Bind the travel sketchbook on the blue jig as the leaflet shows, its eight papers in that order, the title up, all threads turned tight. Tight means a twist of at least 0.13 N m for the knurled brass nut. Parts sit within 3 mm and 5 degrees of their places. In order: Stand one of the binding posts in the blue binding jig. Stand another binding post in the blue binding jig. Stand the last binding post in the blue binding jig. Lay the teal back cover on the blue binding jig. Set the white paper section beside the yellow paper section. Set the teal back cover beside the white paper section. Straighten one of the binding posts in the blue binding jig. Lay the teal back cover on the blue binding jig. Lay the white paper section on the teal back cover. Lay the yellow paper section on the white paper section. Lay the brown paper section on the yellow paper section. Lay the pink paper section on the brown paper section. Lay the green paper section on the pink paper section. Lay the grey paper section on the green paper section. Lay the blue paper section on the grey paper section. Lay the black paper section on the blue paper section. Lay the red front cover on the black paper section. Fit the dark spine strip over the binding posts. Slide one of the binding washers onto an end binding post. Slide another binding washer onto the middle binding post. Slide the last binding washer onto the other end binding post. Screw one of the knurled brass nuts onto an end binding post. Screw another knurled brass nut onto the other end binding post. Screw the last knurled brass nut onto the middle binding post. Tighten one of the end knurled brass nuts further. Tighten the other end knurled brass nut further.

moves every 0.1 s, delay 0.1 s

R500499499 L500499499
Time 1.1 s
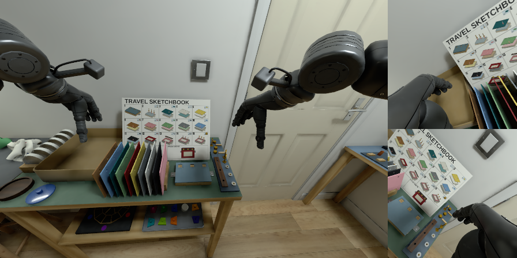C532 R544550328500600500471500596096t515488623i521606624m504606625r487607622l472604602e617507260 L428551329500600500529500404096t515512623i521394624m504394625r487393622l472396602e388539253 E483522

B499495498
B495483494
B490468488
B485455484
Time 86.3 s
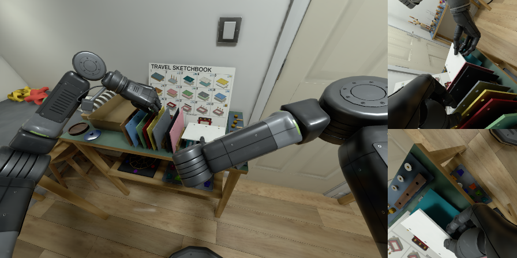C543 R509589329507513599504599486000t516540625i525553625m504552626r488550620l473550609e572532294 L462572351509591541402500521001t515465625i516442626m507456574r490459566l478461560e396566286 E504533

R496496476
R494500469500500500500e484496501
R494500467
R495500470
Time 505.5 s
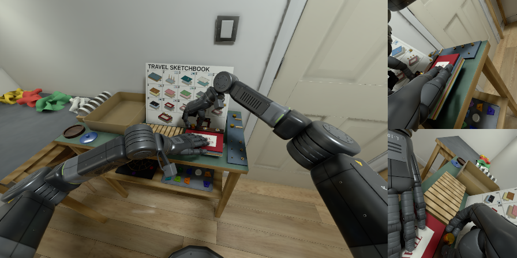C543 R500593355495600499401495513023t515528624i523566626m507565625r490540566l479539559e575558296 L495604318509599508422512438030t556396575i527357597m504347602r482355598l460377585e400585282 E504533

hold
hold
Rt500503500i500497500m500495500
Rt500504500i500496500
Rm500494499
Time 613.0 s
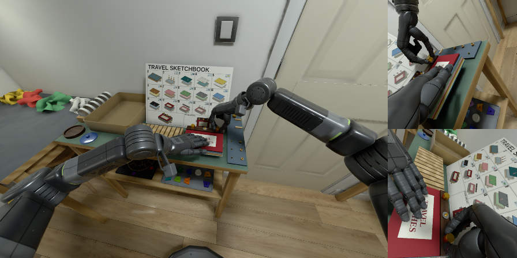C543 R527592350496600499424498566012t514534624i524560625m507561625r490540564l479539557e603559284 L495604319509599509423512438030t556396575i527357596m504347602r482355598l460377585e399586282 E504533

R499499499498549500500i498493498r500500497
R499499499498552500500r500500497l500500498e486487510
R500499500498557500500t503512496r500500497l500500498
R500499500497561500500l500501498
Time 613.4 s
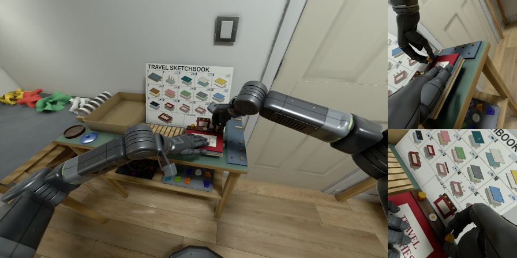C543 R527592350496600499481500598011t514534624i524560626m506560625r491540560l479539554e603552284 L495604319509599509423512438030t556396575i527357596m504347602r482355598l460377585e400586282 E504533

R500499500497562500500t502510497i499494498m500496498r500500498e456490522
R500499500497563500500t500504499i500497499m500498499r500501500l501500500
R500499500497561499500t499500500i500501500m500501500r500500501l500499501e447487519
R500499499498544499500t500499500i500502500m500502500e461487512
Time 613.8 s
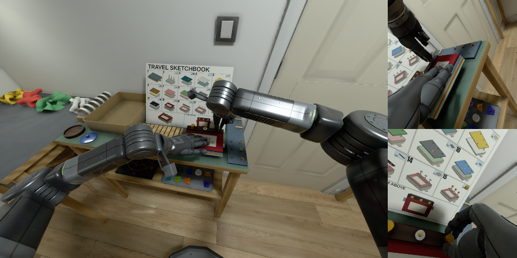C543 R527592350495600499557504582012t515533624i524560625m506560625r491540559l479540553e588549292 L495604319509599508422512438030t556396575i527357596m504347602r482355598l460377585e400586282 E504533

R500498499499522499500t500499500i500503500m500502500l500500501
R501499499500506500500t501498500i500503500m500502500 Lm500522519
Ri500503500m500503500
Rm500502500
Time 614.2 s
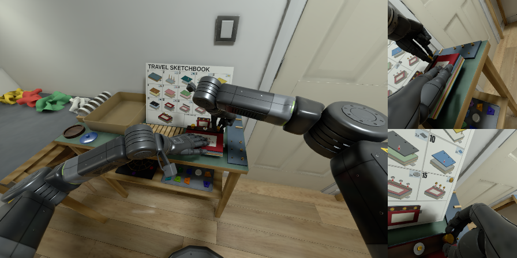C543 R527592350495600500579504561018t514531624i524563625m506563625r491540559l479539554e578545295 L495604318509599508422512438030t556396575i527357596m504347602r482355598l460377585e400586282 E504533

R500499500500491500500t500499500r500500502l500500502
R500499500501470500500r500500503l500500503
R501499500502450500500t500499500r500500504l500500503e544500485
R502500499503439501500r499501503l500500503
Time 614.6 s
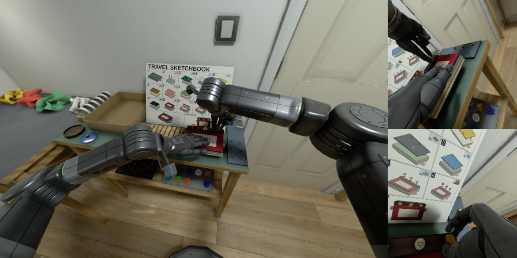C543 R527592350496600499563503577020t515530624i524565625m506564625r491540562l479539556e581545294 L495604318509599508422512438030t556396575i527357596m505346601r482355598l460377585e400586282 E504533

R502500499503437501500r499500503
R501500499503438501500l500500502e544509477 Lm500523519
R501499499503440501500r500500502e534505480
R500498500503444501500
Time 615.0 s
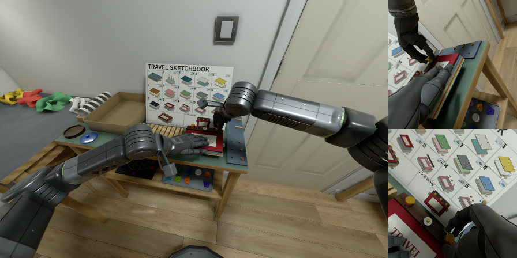C543 R527592350496600499488501599020t515529624i524565625m506564625r490540565l478539559e599548287 L495604319509599508423512438030t556396575i527357596m504347602r482355598l460377585e400586282 E504533

R501499500503450501500
R500499500503452501500e506512496
R501500500503452501500
R500499501503451501500t500503500i500497500m500498500e487521508
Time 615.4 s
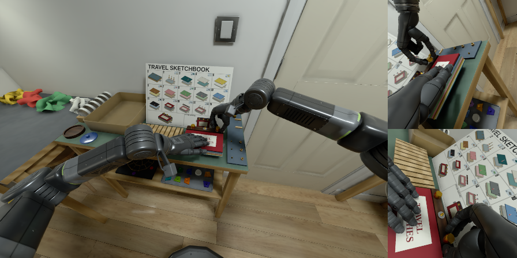C543 R527592350496600499429498571020t515529624i524565625m506564625r490540566l478539559e605551283 L495604319509599509423512438030t556396575i527357596m504347602r482355598l460377585e400586282 E504533

R500500500502447500500t500505500i500495500m500496500e474528516
R499500500502448501500i500495500 Lm501522518
R500500499501478501500t500505500i500494500m500496500
R500499499500518500500t500502499i499498499m501500500
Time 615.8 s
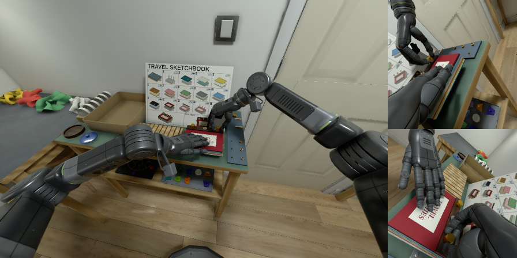C543 R527592350495600499401495513014t515532625i524561626m506561625r490540566l478539559e597559287 L495604318509599509423512438030t556396575i527357596m504347602r482355598l460377585e400585282 E504533

R501499498499546499500t501507498i499497499m500499499r500500499l501500499 Lm500522518
R500499499498552500500t502512496i499496498m500496498r500500497l501500497
R500499500498551500500t502513496i499494498m499494498e516482490 Lm500521518
R499498500498550500500r500500497e506477496
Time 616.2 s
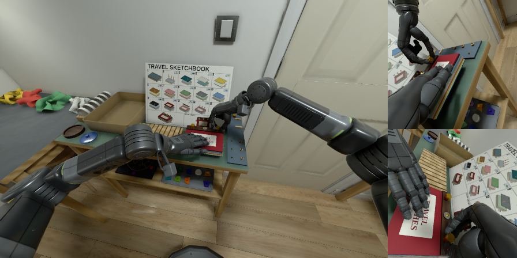C543 R527592350496600499421497561012t514534624i524560625m506561625r490540564l479539558e603557284 L495604318509599509423512438030t556396575i527357596m504347602r482355598l460377585e399586282 E504533

R499498500498550500500i498493498m500494498r500500497l501500498
R499498500498551500500l501501498
R500499500498555500500r500500497l500500498e478486514
R500499500497559500500i499494498r500500497l500500498
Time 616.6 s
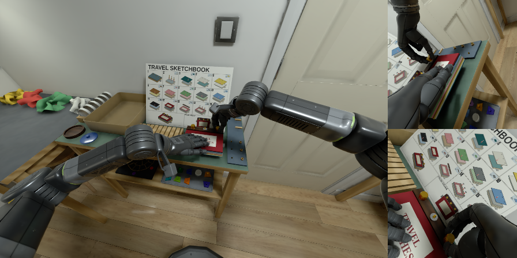C543 R527592350496600499475500597011t514534624i524560625m506561625r490540561l479540555e604551284 L495605319509599508423512438030t556396575i527357596m504346601r482355598l460377585e400586282 E504533

R500498500497562500500
R500499500497563500500t501506498i499497499m500497499r500500499e450492523 Lm500522519
R500499500497563499500t500501500i499500500m499500500r500500502l500500501
R500498499499538499500t500499500i500501500m500501500r500500502e466486511
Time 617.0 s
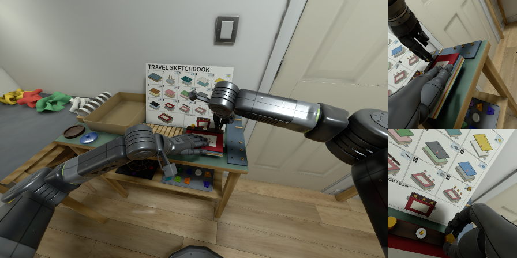C543 R527592350495600499553503585012t514533624i524560625m506561625r490540559l479540553e589547291 L495605319509599508423512438030t556396575i527357596m504346601r482355598l460377585e400586282 E504533

R500499499500494500500t500499500i500502500m500502500
R502499499502457500500t500498500i500503500m500502500
R503500498502441501500t500498500i500503500m500503500
R502499499503438500500m500502500 Lm500523520
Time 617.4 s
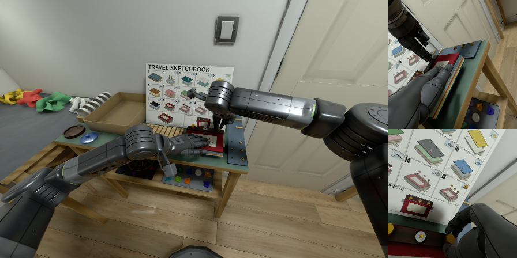C543 R527592350496600499544503590017t514531624i523562625m506563625r490540561l479540554e587544292 L495605319509599508422512438030t556396575i527357596m504346601r482355598l460377585e400586282 E504533

R500499499503438501500t501499500i500502500r500500502l501500502
R500500500503440501500t501499500r500500503l500500503e533511481
R501499500503445501500r500501503
R501499500503449501500r500501503l500500502
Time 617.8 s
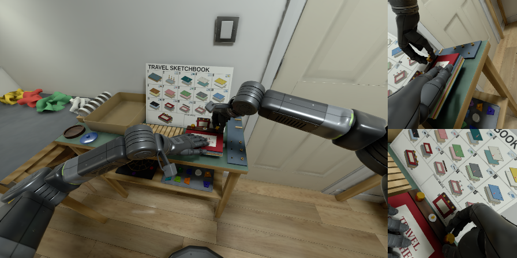C543 R527592350496600498467500594020t515529624i523565625m506565625r490540563l479539557e602548285 L495604319509599508423512438030t556396575i527357596m504346602r482355598l460377585e400586282 E504533

R500499500503451501500r500500502l500500502
R500499500503452501500r500500502
R500499500503451501500t500504500i500496500m500496500 Lm500523519
R500499500503446501500t500505500i500495500m500495500e473522516
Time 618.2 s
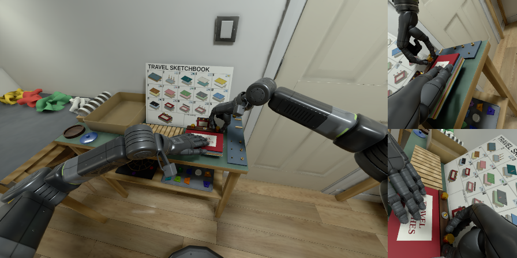C543 R527592350496600499417497556020t515529624i523565625m506565625r491540566l478539559e604553283 L495604319509599509423512438030t556396575i527357596m504347602r482355598l460377585e399586282 E504533

R500500500502452501500t500505500i500495500m500495500l501500501
R500500499501487501500i500499500m500495500
R500499499499525499500t500504499i500498499m500499499
R501499498498548499500t500509497i499496498m500498498r500500498l500500498
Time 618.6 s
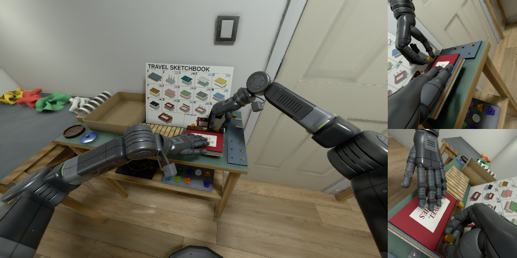C543 R527592350495600499402495520014t515532625i524561626m506560626r491540566l479539560e597559288 L495604318509599509423512438030t556396575i527357596m505347602r482355598l460377585e400586281 E504533

R500499499498552500500t501514495i499493498m500495497r500500497e523485486
R500499499498551500500l500500497
R499499500498549500500t503511496r500500497l501500497e505477497 Lm501522518
R499499500498549500500m500493498r499500497
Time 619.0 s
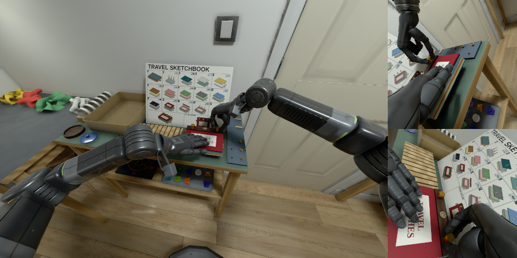C543 R527592350496600499435498576011t514535624i524560626m506561625r491540563l479539557e605555283 L495604319509599509423512438030t556396575i527357596m504347602r482355598l460377585e399586282 E504533

R499499500498552500500l501501498
R499499499498557500500m500494498r500500497l500500498e476487515
R499499500497561500500
R499499500497562500500t502511497i499495498m499495498l500500498
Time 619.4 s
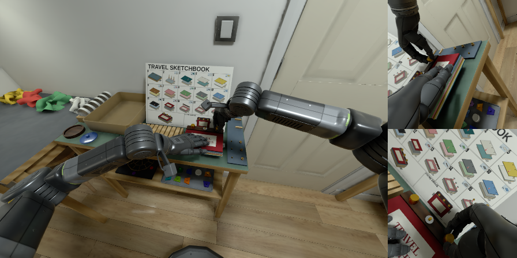C543 R527592350495600499498500600011t515534624i524560625m507560625r490540560l479540554e601548286 L495604319509599509423512438030t556396575i527357596m504347602r482355598l460377585e400586282 E504533

R499499500497563500500t501505499i499498499m500498499l500501500e449492522
R500499499497562499500t500500499i500501500m500501500r499500501l500500501e446491520
R500498499498530499500t500500499i500502500e471486509
R500499499500486500500t501499499i500502500m500502500
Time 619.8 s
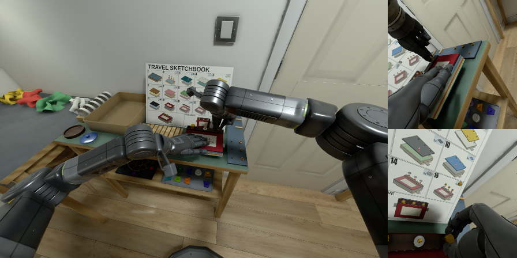C543 R527592350495600500570503572014t514532624i524561625m506561625r490540560l479540554e584545293 L495604319509599509423512438030t556396575i527357596m505347602r482355598l460377585e400585282 E504533

R501499499502452500500t501498500i500503500m500502500r500500501
R502500498502440500500m500502500
R501500499502438500500m500502500
R500500500502439501500i500501500r500500502l501500502e541512478
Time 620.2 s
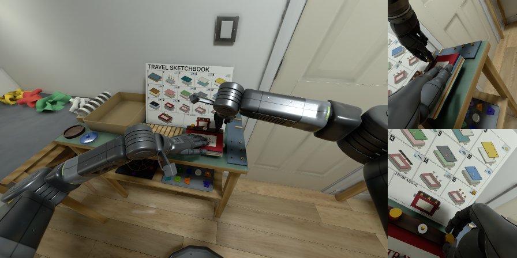C543 R527592350496600499520502598018t515530624i524564625m506563625r490540561l478540555e592544290 L495604319509599508423512438030t556396575i527357596m504347602r482355598l460377585e400586282 E504533

R501499500503442501500t500499501i500501500m500501500r500501503l501499502
R501499500503446502500r500501503l501499503
R500499500503449501500r500501503l500500502
R500499500502452501500r500500502l500500502
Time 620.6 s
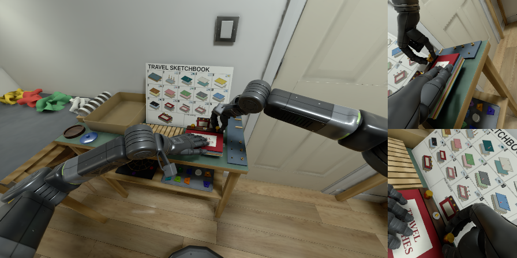C543 R527592350496600499449499586020t515529624i524565625m506564625r490541564l479539557e604548283 L495604319509599508423512438030t556396575i527357596m504347602r482355598l460377585e400586282 E504533

R500499500502452501500r500500502
R500500501502450501500t500499500m500501500l500500501
R500500501503445501500l500500501e470521518
R499499500503450501500 Lm500522519
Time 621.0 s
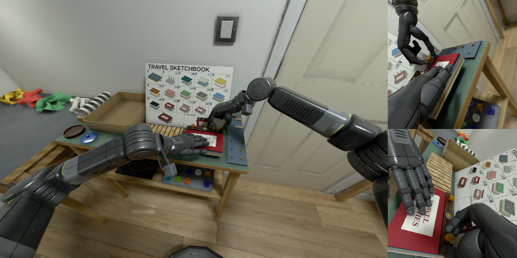C543 R527592350496600499408496538021t515529625i524565625m506565625r490541566l479539559e603555285 L495604319509599508423512438030t556396575i527357596m504347602r482355598l460377585e399586282 E504533

R499499498502468501500
hold
Lm500522519
R501500500
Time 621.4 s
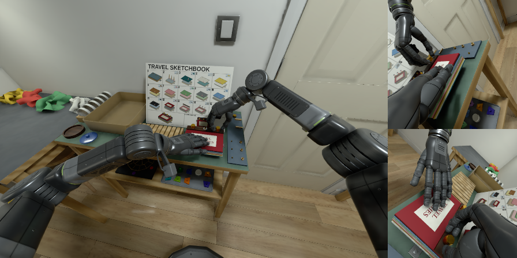C543 R527592350495600499400495502022t515528625i524565625m506565625r490541566l479539560e594559289 L495604318509599508423512438030t556396575i527357596m504346602r482355598l460377585e400586282 E504533

Rt500503500i500498500m500498500
Rt500506500i500495500m500495500
Rm500495500
Rt500505500i500495500m500495500
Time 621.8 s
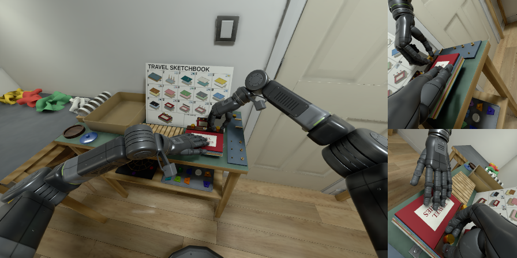C543 R527592350495600500400495502016t515532625i524562625m506562625r490541566l479539560e594559289 L495604318509599508423512438030t556396575i527357596m504346602r482355598l460377585e400586282 E504533

Rt500500499i500495500m500499500
Ri500494500
Rt501507498i499498499m500497498
Rt501513497i499498498m499495498r500500497l500501498
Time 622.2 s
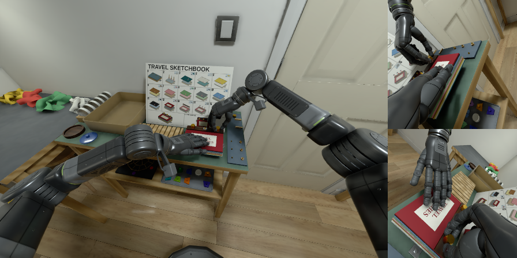C543 R527592350495600500400495502014t515531624i525558626m507561626r490541566l479539560e594559289 L495604318509599508423512438030t556396575i527357596m504346602r482355598l460377585e400586282 E504533

R501499500500501500500l501500497 Lm500523519
R501499500499516500500i499496498m500495498r500500497l501501497
R501499500498537499500t501509498m500494498r500500497l501501498
R500499500498550500500r500500497l501500498
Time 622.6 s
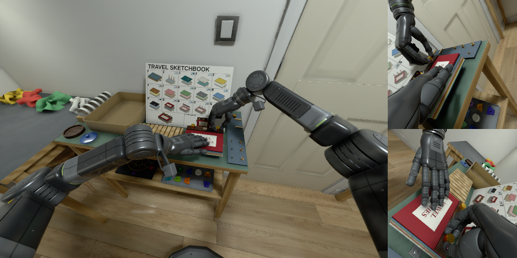C543 R527592350495600499401496514011t515534624i524559625m506561625r490541563l479540557e595559289 L495604318509599508423512438030t556396575i527357596m504347602r482355598l460377585e400586282 E504533

R500499500498552500500t501510497i499495499r500500497l500500498e525485485
R500499500498551501500t501511496i498494498m500493497r500500497l500500498
R500499500498550500500t500513496l500500498e507486496 Lm501522519
R500499501498551500500i498493498r500501497l500501498
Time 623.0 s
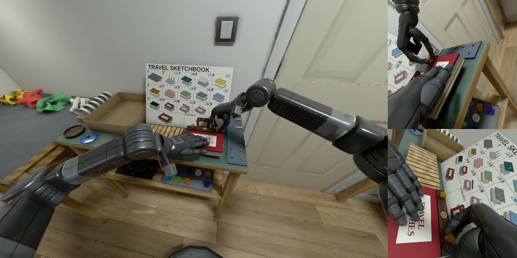C543 R527592350496600499431497572011t515534624i524559625m506561625r490541559l479540554e605554283 L495605319509599508423512438030t556396575i527357596m504347602r482355598l460377585e400586282 E504533

R501499501497553500500l500501498
R501499501497556500500
R501499501498560500500r499501499l500501499
R502499501498562500500e460491521
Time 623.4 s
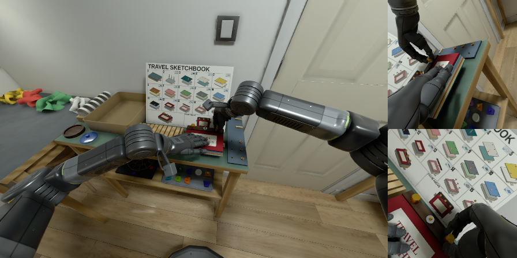C543 R527592350495600499493501600011t515533625i523559625m507560625r490541557l478541552e601551285 L495604319509599508423512438030t556396575i527357596m505346602r482355598l460377585e400586282 E504533

R502499500497563500500t500507498i500497499m500497499
R502499500497563499500t500501500i500501500m500501500r501499500l500499500e447489520 Lm500523519
R502499499498539499500t500500499i500502500e465486512
R501499499500496499500t500500499i500503500m500502500 Lm500524519
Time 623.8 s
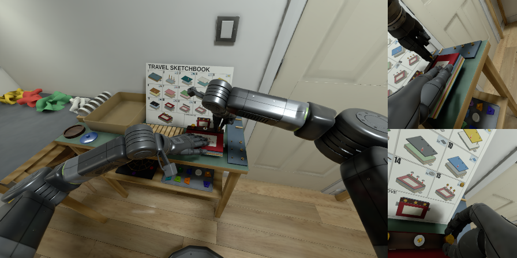C543 R527592351495600500567504574014t514531625i524559625m507560625r490541557l478541552e585548293 L495604319509599508423512438030t556396575i527357596m505346602r482355598l460377585e400586282 E504533

R502500499502458500500t501499499i500503500m500503500
R502500499503440501500t501498500i500503500m500504500
R501499498503437501500t500498500i500503500
R499499498503437501500m500501500 Lm500524519
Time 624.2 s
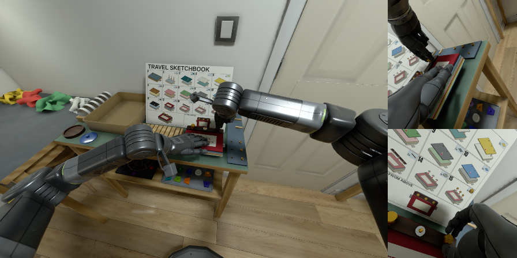C543 R528592350495600499525502597020t515529624i524563625m507564625r491541557l478541552e592547290 L495604319509599508423512438030t556396575i527357596m504347602r482355598l460377585e400586282 E504533

R499499499503440500500i500502500r500500502l501500502
R499499499503444501500i500501500r500499504l501499503
R500498500503447501500t500501500r499499507e513510491 Lm501524519
R500499500503448502500l500499505
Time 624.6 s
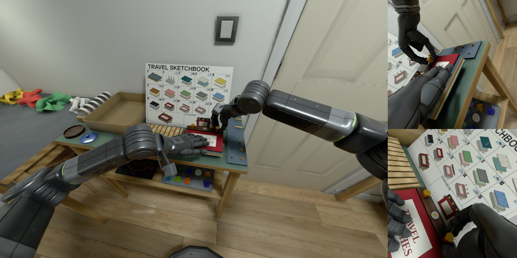C543 R527593350496600499452499588022t515528624i524565625m507565625r491540560l479540554e604551284 L495604319509599509423512438030t556396575i527357596m504347602r482355598l460377585e400586282 E504533

R500499500503450501500
R500499500503450501500t500505500i500496500m500496500r500501503l500499504 Lm501524520
R500499500503447501500t500505500i500495500e471520517
R499499500502455501500t500505500i500495500m500495500r500500502 Lm501523520
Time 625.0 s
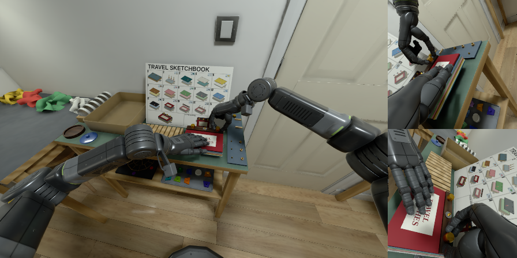C543 R528592350496600499408496540017t515531624i524564626m507563625r490540565l478539559e603556284 L495604319509599509423512438030t556396575i527357596m504347602r482355598l460377585e400586282 E504533

R499500499500490501500t500505500i500500499m500498500 Lm500523519
R500499499499529499500t500502499i499498499 Lm500523519
R502500498498550499500t500507498i499496499m500498499r500500499l500501499
R500499498499552500500t501510497i499493499m499495498r500500497l501500497
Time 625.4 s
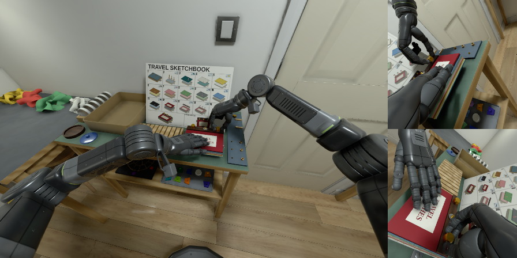C543 R528592350496600499407497537014t515534625i524563625m507561626r490540566l479539559e599560286 L495604318509599509423512438030t556396575i527357596m505347602r482355598l460377585e400586282 E504533

R500499499499550500500t502512496i499492498m499493497l501501497e514479492
R499499500498549500500r500500497
R500499500498549500500t503512496i499492498m500493497r500500497l501501498
R499499500498552500500r500500497l500500498e485486510 Lm500522518
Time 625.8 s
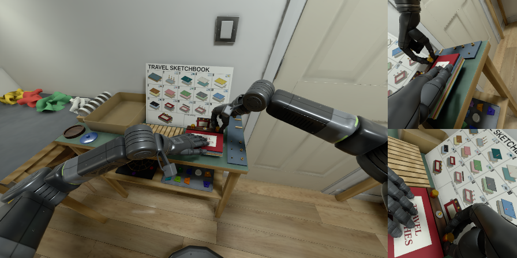C543 R527593350496600499449499586011t514535624i524561626m506560625r490540563l479540556e605553283 L495604319509599509423512438030t556396575i527357596m504347602r482355598l460377585e400586282 E504533

R500499500498556500500m500494498r500500497l500500498
R499499500497561500500
R499499500497562500500t502511497i498494498m500496498r500500498l500500498e456491523
R499499500497563500500t501505499i499498499m500499499r500500499l500500499
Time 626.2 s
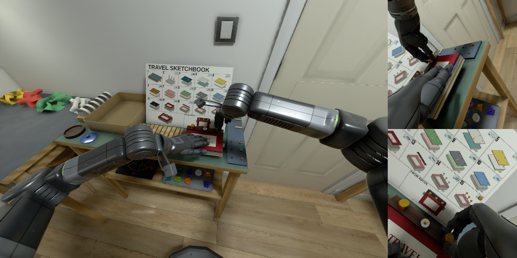C543 R527593350495600499520502598011t515534624i525560626m506559625r490540560l479540554e597549288 L495605319509599509423512438030t556396575i527357596m504347602r482355598l460377585e400586282 E504533

R500499500497560499500t500500499i500501500m500501500r500500501l500500501e448487519
R500499499499527499500t500500499i501502500m500502500e476486507
R501498500501482500500t501499499i500503500m500502500
R502499499502449501500t501499500i500503500m500503500
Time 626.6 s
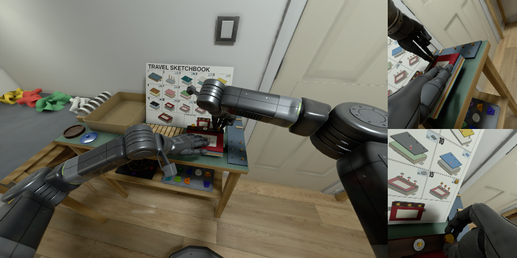C543 R527593350496600500568503573015t514532624i525562625m506561625r490540560l478540554e582545294 L495605319509599508422512438030t556396575i527357596m505347602r482355598l460377585e400586282 E504533

R502499499502439501500t501498500i500503500m500503500
R501500499502438500500t500498500i500502500
R500500499503439500500t500499500i500502500r500500501l500500501 Lm501522518
R500499500503441501500i500501500r500500502l500500502
